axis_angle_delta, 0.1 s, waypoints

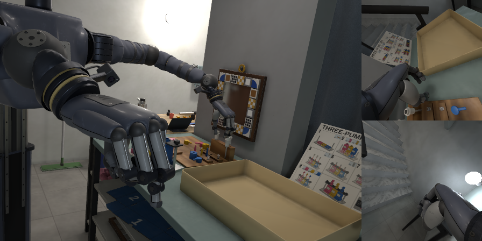R 688 -332 296, 43 1 -90, 90 -1 43, 0, tips 21 44 80, 18 47 124, 6 44 75, -10 40 66, -22 39 60. L 475 538 157, 0 0 -100, -98 21 0, 31, tips 16 -24 124, 23 -70 125, 6 -70 125, -10 -40 66, -21 -39 59. Base. Camera 838 -594 456, -43 88 -22, 88 46 12

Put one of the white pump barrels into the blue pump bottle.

right position: 0.0 0.0 0.0; thumb: 0.0 0.0 0.0; index: 0.0 0.0 0.0; middle: 0.0 0.0 0.0; ring: 0.0 0.0 0.0; little: 0.0 -0.1 0.0
left position: -0.1 1.3 0.0; rotation: 0.40 0.10 0.91 0.5; gripper: 3.1; thumb: 0.1 -0.1 0.0; index: 0.0 0.0 0.0; middle: 0.0 0.0 0.0; ring: 0.0 0.0 0.0; little: 0.1 0.0 -0.1
base: 0.0 0.0 0.0
